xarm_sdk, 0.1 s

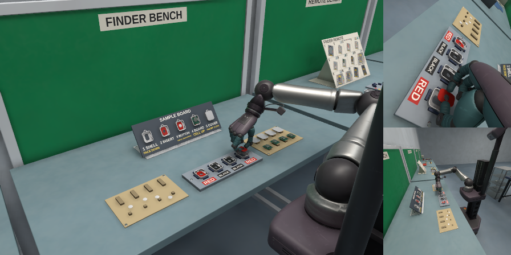R 439 -36 36, 0 0 -100, 0 100 0, 9, tips 18 30 107, 18 63 108, 6 44 66, -10 42 58, -22 41 53. Base. Camera -222 682 625, 72 -53 -46, -60 -80 -1
arm.set_servo_cartesian([438.8, -35.7, 36.0, 179.8, 0.2, 179.8])
arm.set_gripper_position(77)
arm.move_thumb(17.6, 29.9, 106.6)
arm.move_index(18.0, 62.9, 108.4)
arm.move_middle(6.2, 44.2, 66.0)
arm.move_ring(-9.6, 41.8, 58.2)
arm.move_little(-21.5, 40.9, 52.9)
base.move(0.0, 0.0, 0.0)

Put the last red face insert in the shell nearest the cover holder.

arm.set_servo_cartesian([438.8, -37.7, 34.6, 180.1, 0.1, 179.8])
arm.set_gripper_position(0)
arm.move_thumb(17.4, 33.5, 104.5)
arm.move_index(18.5, 57.8, 106.1)
arm.move_middle(6.3, 44.3, 66.0)
arm.move_ring(-9.7, 41.9, 57.9)
arm.move_little(-21.3, 41.0, 52.9)
base.move(0.0, 0.2, 0.0)
